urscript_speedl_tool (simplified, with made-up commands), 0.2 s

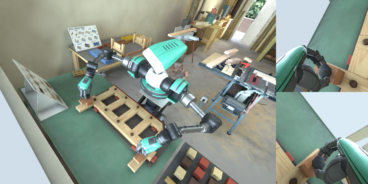R -262 714 724, 0 100 0, -35 0 -94, 29, tips 13 25 124, 24 70 126, 5 68 124, -10 40 59, -21 40 54. L 154 714 345, 1 100 -2, 99 -1 16, 30, tips 15 -25 124, 24 -70 125, 6 -69 125, -10 -40 59, -21 -40 53. Base. Camera 849, 11 65 75, 99 -16 0

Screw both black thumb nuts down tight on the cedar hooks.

right: speedl(in_tool([0.001, -0.003, -0.002, 0.04, -0.05, 1.99]), a=5)
right: rq_move(217)
right: set_thumb([0.003, -0.037, 0.011])
right: set_index([0.002, 0.013, 0.003])
right: set_middle([0.004, 0.016, 0.006])
right: set_ring([0.000, 0.005, -0.006])
right: set_little([0.000, 0.003, -0.005])
left: speedl(in_tool([-0.003, -0.006, -0.001, 0.05, 0.02, 1.97]), a=5)
left: rq_move(216)
left: set_thumb([0.000, 0.000, 0.000])
left: set_index([0.000, 0.000, 0.000])
left: set_middle([0.000, 0.000, 0.000])
left: set_ring([0.000, 0.000, 0.000])
left: set_little([-0.002, -0.005, -0.005])
set_base([0.000, 0.000, 0.00])
